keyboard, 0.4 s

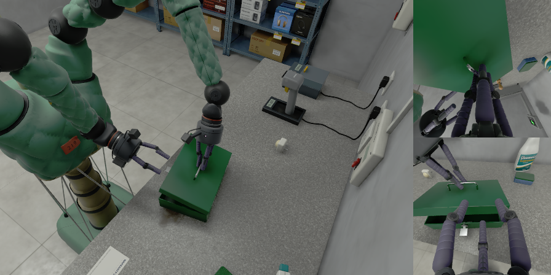R -123 690 498, 87 37 -32, -12 -46 -88, 57. L 10 707 520, -15 89 -42, 94 0 -34, 11. Camera 831, 2 74 67, 100 -3 0

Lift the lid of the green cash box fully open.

L> d4 r3 i1 j2 x11
